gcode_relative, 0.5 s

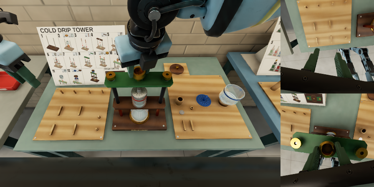R 442 4 308, 24 10 -96, 35 -94 -1, 39. L 416 322 295, 1 0 -100, -33 -94 0, 39. Base. Head 0 55. Camera 177 0 573, 57 0 -82, 0 -100 0

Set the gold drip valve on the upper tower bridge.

T1 G91 G1 X0.1 Y0.1 Z-11.5 A0.0 B0.0 C0.0 S0.3
